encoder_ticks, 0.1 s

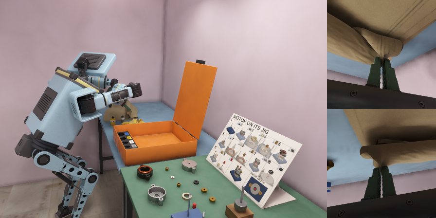R joints 135 7 -103 111 55 -97 117, 523 4 91, 70 -16 -70, 21 98 -1, 6. L joints 132 52 -102 86 74 -55 39, 698 353 75, 57 -1 -82, 3 100 0, 6. Torso joints 297. Base. Camera -454 -1606 642, 62 73 -28, 77 -64 5
3583,2124,882,3309,2678,946,3379,6,3547,2645,882,3032,2885,1418,2494,6,297,0,0,2048

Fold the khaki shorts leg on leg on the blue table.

3568,2101,872,3329,2665,919,3422,7,3551,2664,860,3065,2864,1434,2526,7,298,0,0,2048
